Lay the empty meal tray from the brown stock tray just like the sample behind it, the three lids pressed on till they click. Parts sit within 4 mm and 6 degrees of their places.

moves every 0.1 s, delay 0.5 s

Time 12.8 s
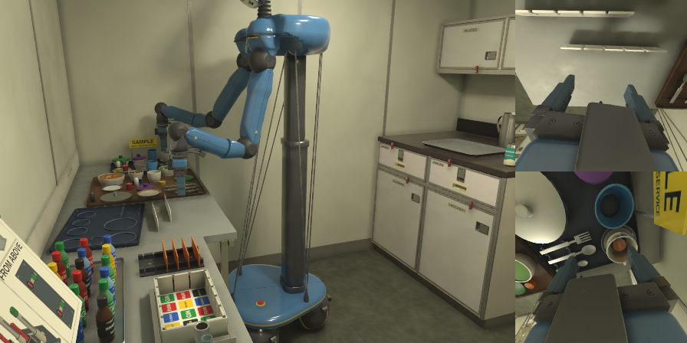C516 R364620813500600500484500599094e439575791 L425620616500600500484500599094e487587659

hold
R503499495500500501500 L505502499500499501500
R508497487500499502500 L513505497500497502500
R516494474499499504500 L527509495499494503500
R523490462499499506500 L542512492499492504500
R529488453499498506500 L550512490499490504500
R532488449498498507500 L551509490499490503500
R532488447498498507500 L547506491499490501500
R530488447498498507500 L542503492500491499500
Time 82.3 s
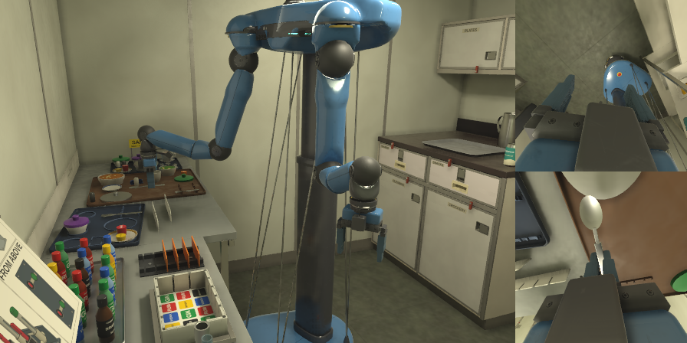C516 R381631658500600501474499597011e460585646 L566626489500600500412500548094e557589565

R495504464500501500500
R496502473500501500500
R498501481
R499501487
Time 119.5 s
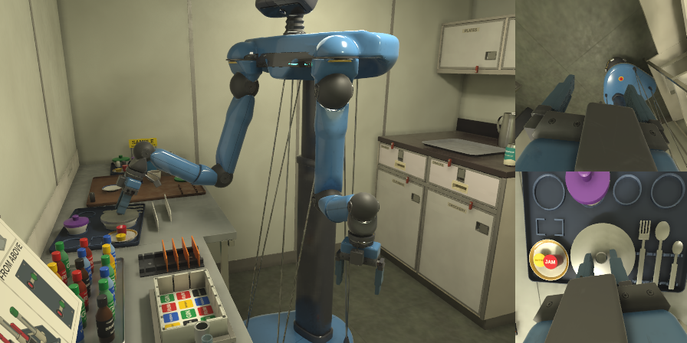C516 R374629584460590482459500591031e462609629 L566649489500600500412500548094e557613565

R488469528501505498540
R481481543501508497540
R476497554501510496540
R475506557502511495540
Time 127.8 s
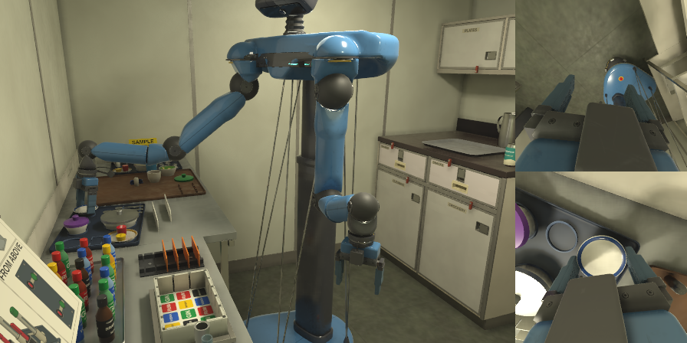C516 R332637608488599488429500570086e418581629 L566649489500600500412500548094e557613565

hold
hold
hold
R501491500
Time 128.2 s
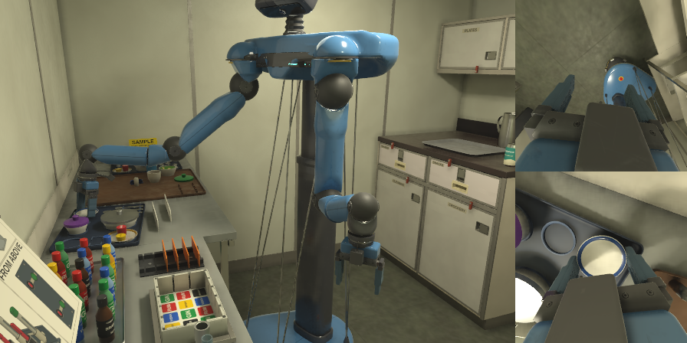C516 R332640608488598487429500570086e418581629 L566649489500600500412500548094e557613565

R501479501
R501464504500501500500
R504454511500504500485
R509461528500509500500
R514476545500514500500
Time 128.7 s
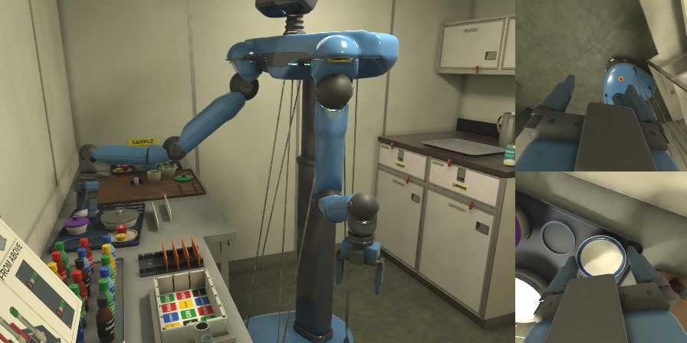C516 R332640608488598487429500570092e418581629 L566649489500600500412500548094e557613565

R517490555500517500500
R519499560500519500500
R519502561500520500500
R519502560500519501500
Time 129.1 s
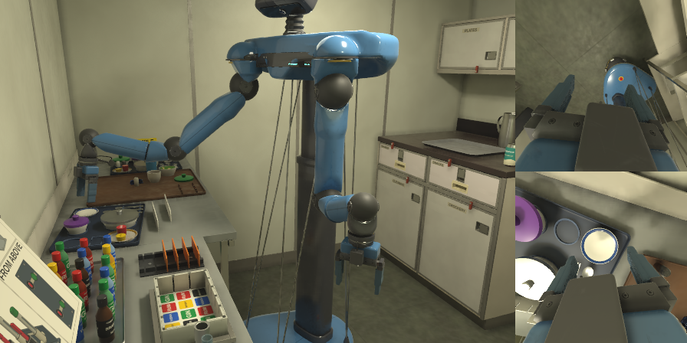C516 R333625610487598488431500572092e418581630 L566649489500600500412500548094e557613565

R519502560500519502500
R519502560500519502500
R519501560501519501500
R519501560501519501500
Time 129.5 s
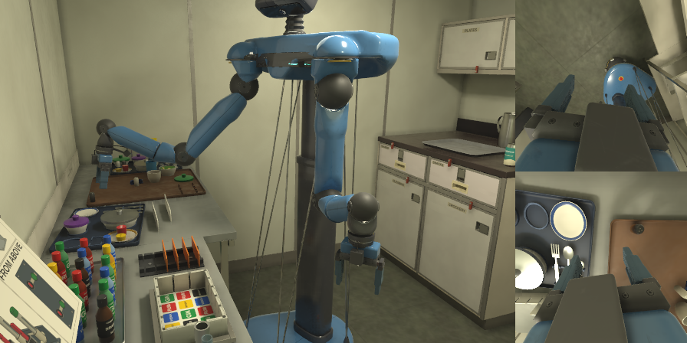C516 R341619636483598491454500589077e425589640 L566649489500600500412500548094e557613565

R519502560500520501500
R519502560500519500500
R519501559500519499500
R518500556500518498500
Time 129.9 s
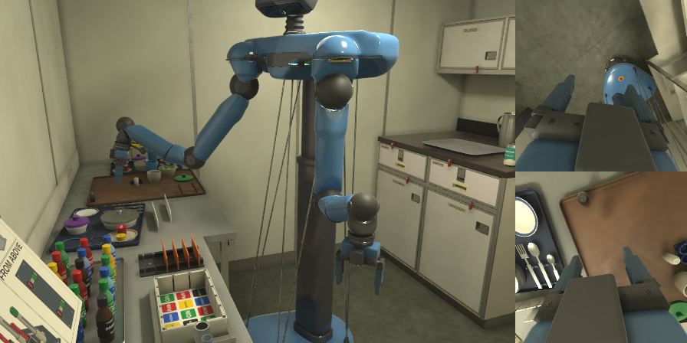C516 R349620659479598496478500597077e433595650 L566649489500600500412500548094e557613565

R517501551499516498500
R515501545499515498500
R512501537500512498500
R510500530500510499500
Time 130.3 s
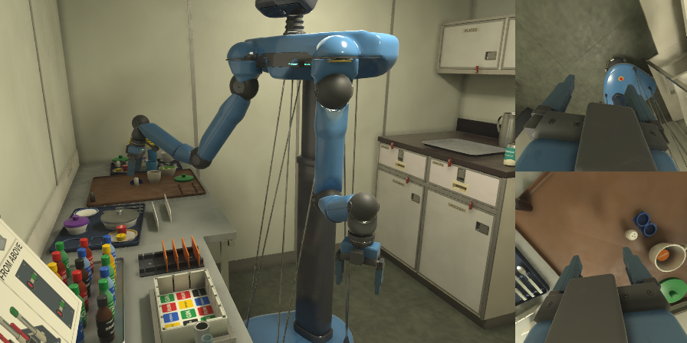C516 R359621688478598503511499599077e439597659 L566649489500600500412500548094e557613565

R509500523500508499500
R506500518500506499500
R504500512500504499500
R503500509500503500500
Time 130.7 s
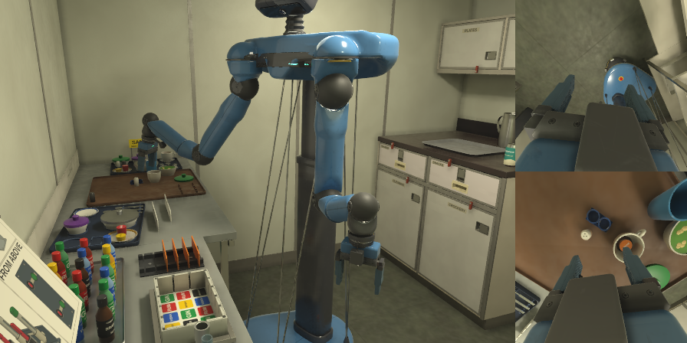C516 R366621710482598506534500594077e440595668 L566649489500600500412500548094e557613565

R502500505
R501500502
hold
hold
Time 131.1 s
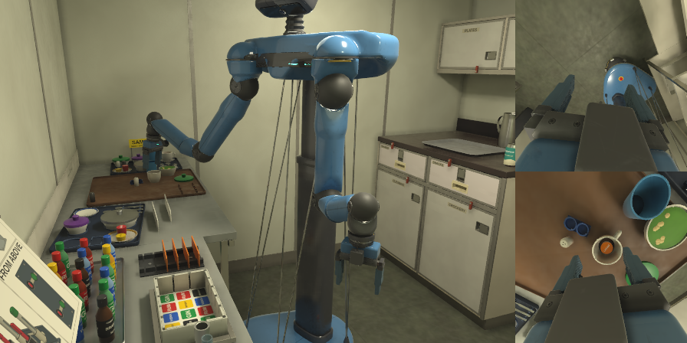C516 R369621719484598507544500590077e440594673 L566649489500600500412500548094e557613565

hold
R500506500500499500500
R499513501
R500520501500499500500
R500523500
R500520500
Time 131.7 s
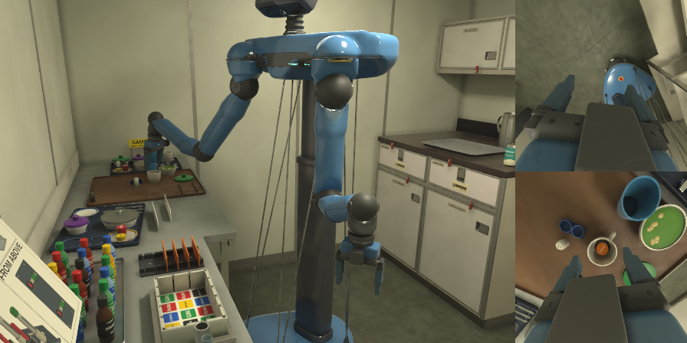C516 R370621721484598508546500589077e440593674 L566649489500600500412500548094e557613565

R500513500
R501507500
R501503500
hold
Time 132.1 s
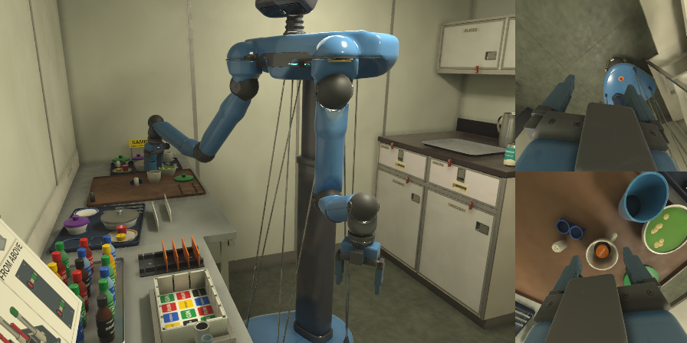C516 R370627721484598508545500589077e441594673 L566649489500600500412500548094e557613565

hold
R499500500500500500483
hold
hold
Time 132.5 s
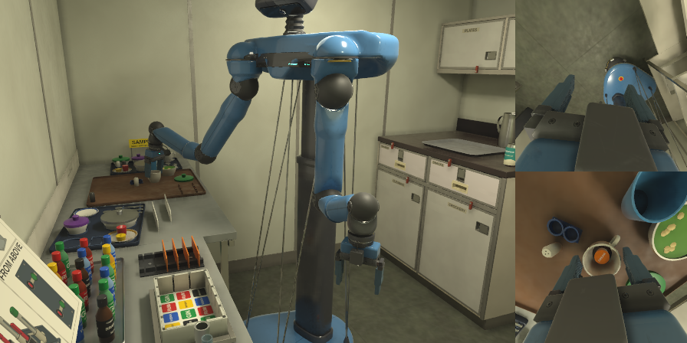C516 R370633721484598508545500589077e443595672 L566649489500600500412500548094e557613565

hold
hold
hold
hold
R501500500500500500494
